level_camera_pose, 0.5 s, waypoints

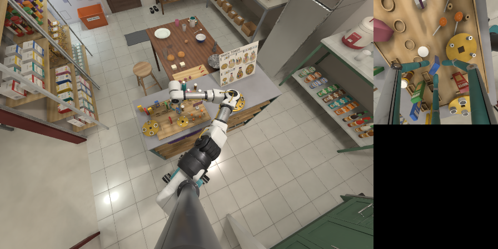R -82 959 522, 0 100 0, -48 0 -88, 40, tips 0 -26 200, 23 13 200, -23 13 200. Base. Head -50 68. Camera 1042, 0 93 37, 100 0 0
R480740381500600500452500412040t500500500i500500500m500500500 B500500500 E500500

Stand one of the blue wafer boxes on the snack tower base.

R480740380500600500452500412020t500510500i491494500m509494500
